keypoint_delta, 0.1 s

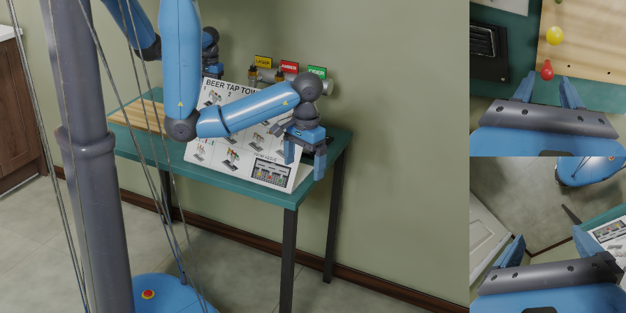R 176 729 1197, 2 100 0, -64 1 76, 94. L -99 836 1931, 0 100 0, -87 0 49, 50. Base. Camera 969, 0 50 86, 100 1 0

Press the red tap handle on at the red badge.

R500500500 L500508500 B500500500
